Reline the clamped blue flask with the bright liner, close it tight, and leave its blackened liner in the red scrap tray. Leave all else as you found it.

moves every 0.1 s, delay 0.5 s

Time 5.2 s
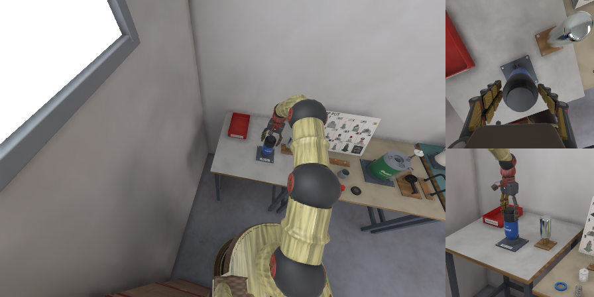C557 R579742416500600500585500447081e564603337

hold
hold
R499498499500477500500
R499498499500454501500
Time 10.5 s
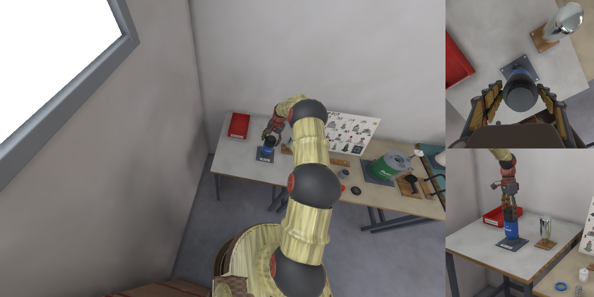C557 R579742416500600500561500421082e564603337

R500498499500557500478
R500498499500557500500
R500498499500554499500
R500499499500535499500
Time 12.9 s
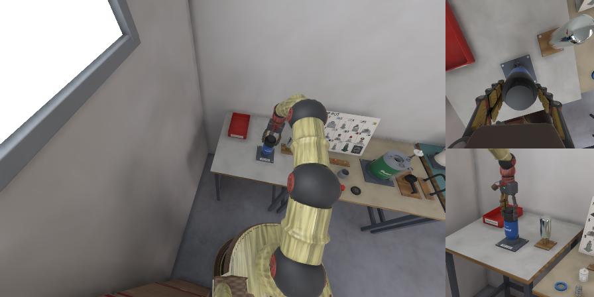C557 R579742416500600499598500482072e564603338

R499498503500441502500
R499498502500442502500
R498498502500442501500
R498497501500442501500
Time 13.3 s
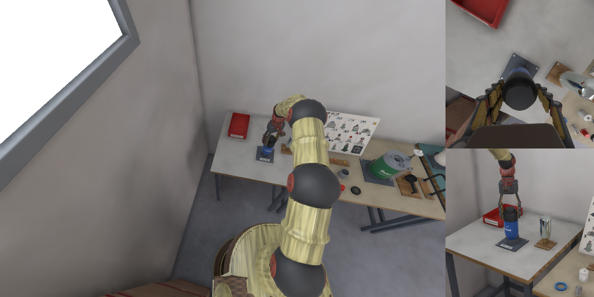C557 R579742416501600500585499552072e563603338

R498497501500441501500
R498497501500441501500
R498497500500441500500
R498497500500442500500
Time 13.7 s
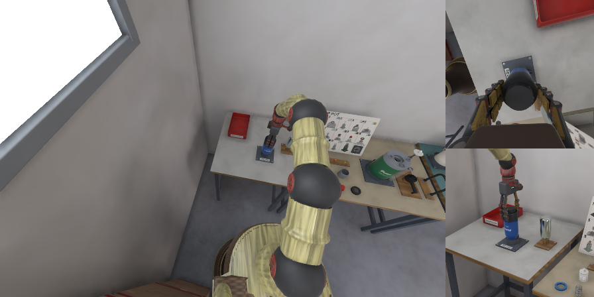C557 R579742416500600500509500600072e563603337

R498497500500445500500
R499498499500464500500
R499498499
hold
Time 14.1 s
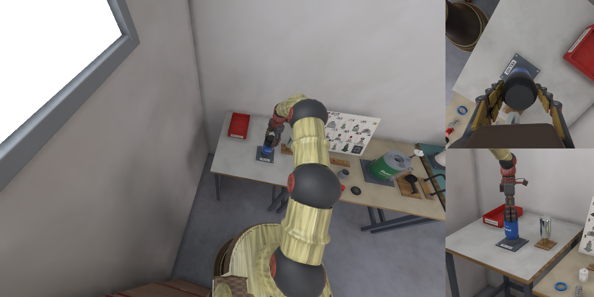C557 R579742416500600500432500573072e563603337

hold
R499498499500499500510
hold
hold
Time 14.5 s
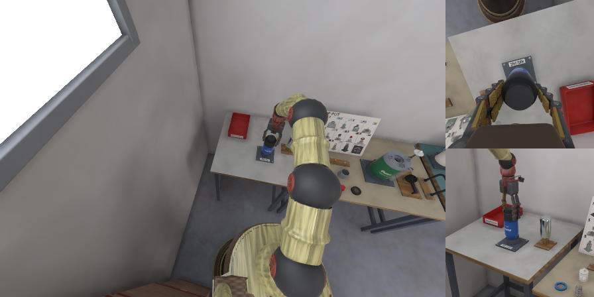C557 R579742416500600500408500540072e564603337

hold
hold
hold
R500498499500513500500
R500498499500535500500
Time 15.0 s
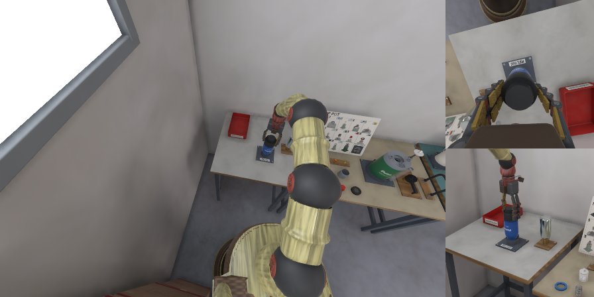C557 R579741416500600500408500539081e563603336

R500498499501551500500
R500498498501557500500
R500498498500558500500
R500498499500558500500
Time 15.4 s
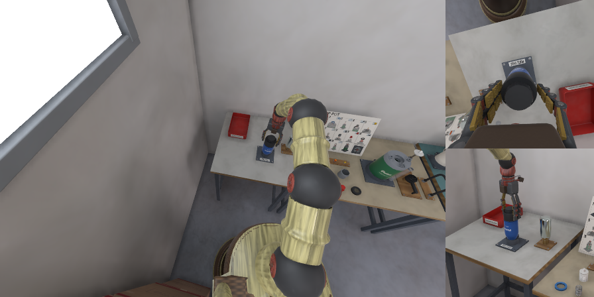C557 R579741416500600500414500550082e563603336

R500498499500558499500
R499498499500558499500
R499498499500557500500
R500498499500557500500
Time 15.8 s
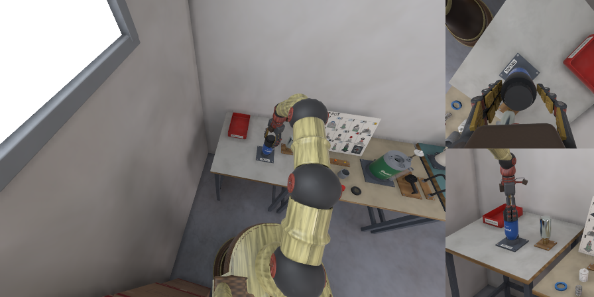C557 R579741416500600500478500597082e564602336

R501499498500558500500
R500499499500558500500
R500498499500557500500
R499498499500557499500
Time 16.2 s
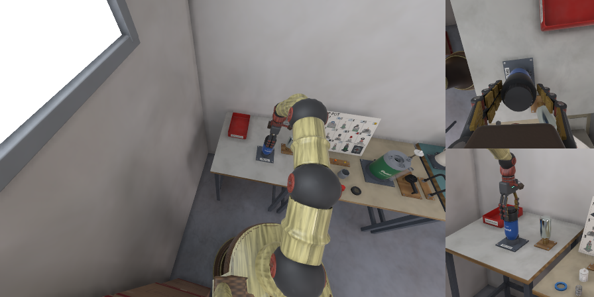C557 R579741416500600500548500588082e564602336

R499498498500558499500
R499498498500558500500
R500498499500557500500
R501498499500557500500
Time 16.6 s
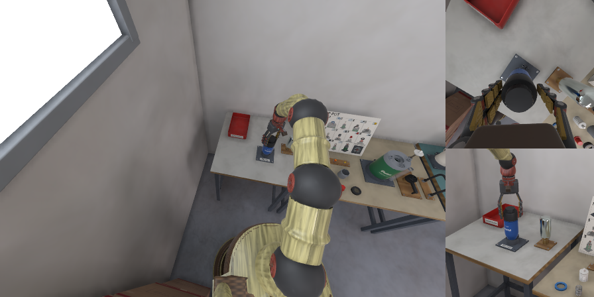C557 R579741416500600500597500523082e564603336

R500498499500558500500
R500498498500558500500
R499498498500557499500
R500498499500557499500
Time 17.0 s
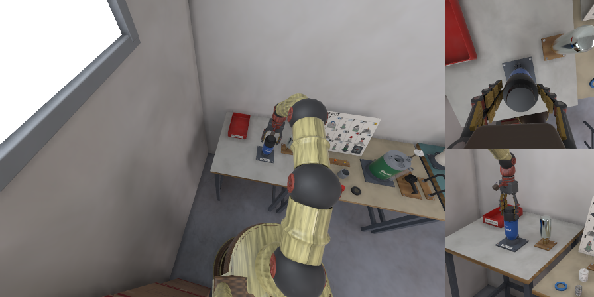C557 R579741416500600500576500435082e564603336

R499498499501558500500
R500498499501558500500
R500498498500558500478
R500498499500557500500
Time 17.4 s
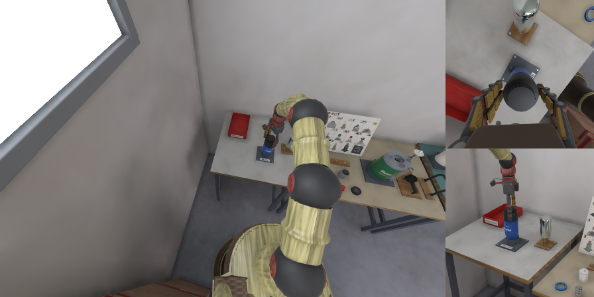C557 R579741416500600500503500400082e564603336

R500499499500545500500
R499499499500523500500
hold
R500498499
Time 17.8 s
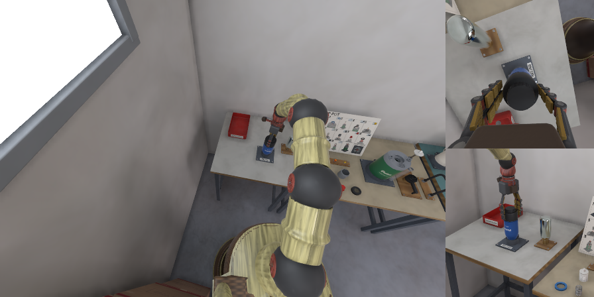C557 R579741416500600500428500431082e564602336

R501498499500487499500
R501498499501465499500
R501498499501448500500
R501498500501442500500
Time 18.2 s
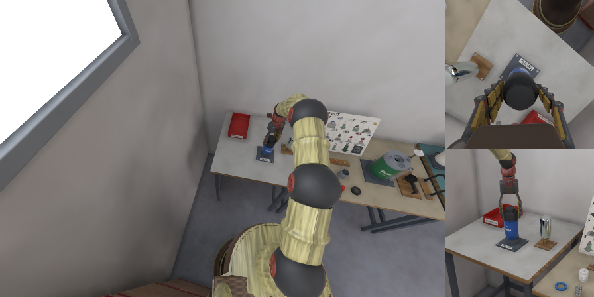C557 R579741416499600500410499456073e564603337

R501498500501441500500
R501498500501441500500
R502498501500441500500
R502498501500442500500
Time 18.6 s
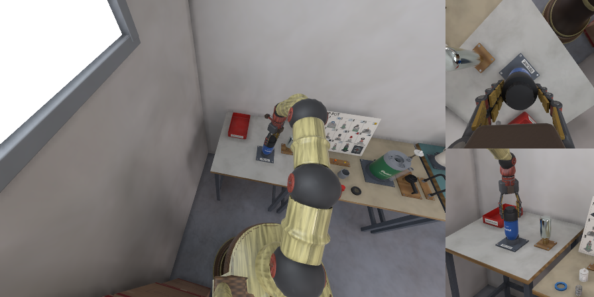C557 R579741416500600500444500417072e564603337

R502498502500442501500
R501498502500441501500
R501498502501441500500
R501498502501441500500
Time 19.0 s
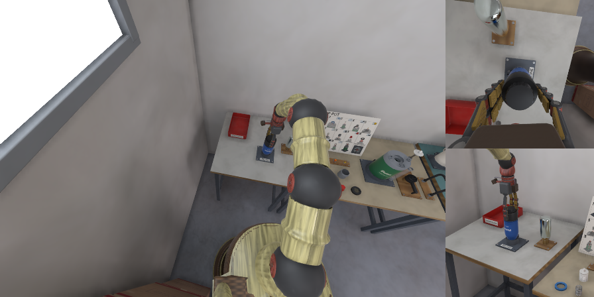C557 R579741416500600500514500401072e564603337

R501498503501441501500
R500498503501441501500
R500498503501441501500
R500498503501442501500
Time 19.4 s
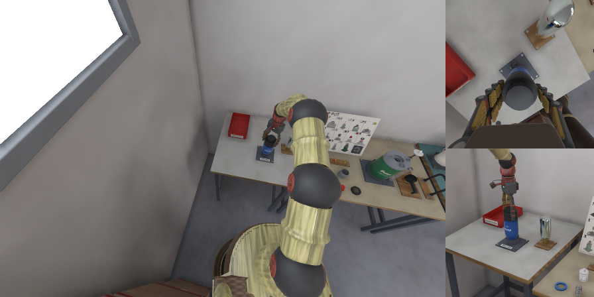C557 R579741416500600499582500443072e564603337

R499498502501442501500
R499498502501441501500
R499498502501441501500
R499498502501441502500
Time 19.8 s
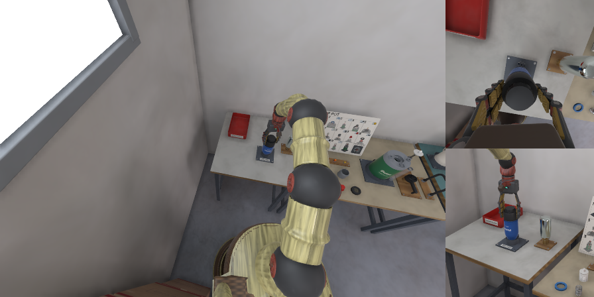C557 R579741416501600499594500533072e563603338

R499498501500441501500
R499498501500441501500
R498498501500442501500
R498498501500442501500
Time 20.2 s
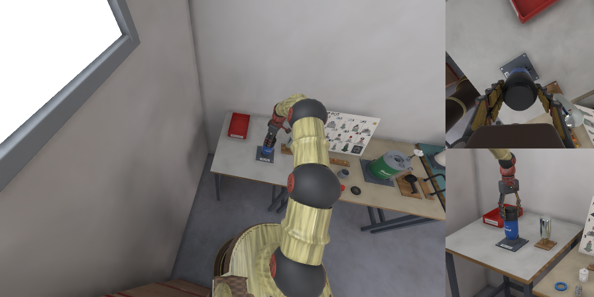C557 R579741416501600500539500592072e563603337

R499497500500441500500
R499497500500441500500
R499498500500454500500
R499498500500476500500
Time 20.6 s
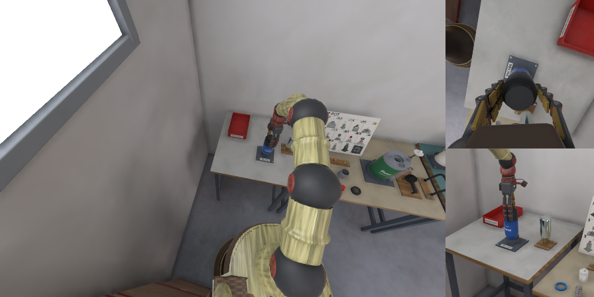C557 R579741416500600500458500591072e564603337

hold
hold
hold
R500498500501499500510
